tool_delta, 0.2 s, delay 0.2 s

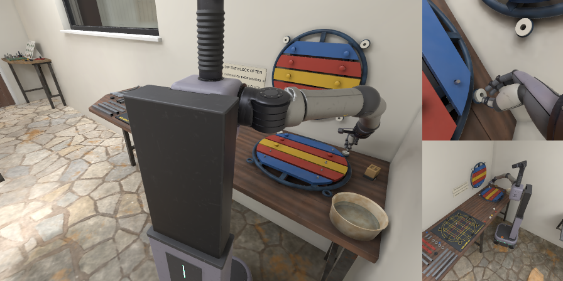R 648 535 823, 0 100 0, 43 0 90, 12, tips 12 28 104, 20 52 105, 6 52 105, -8 34 55. Base. Camera 594, 0 51 86, 100 0 0

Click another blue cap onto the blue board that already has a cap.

R488407493500500541519t500490500i500509500m500509500r500500500 B500500500
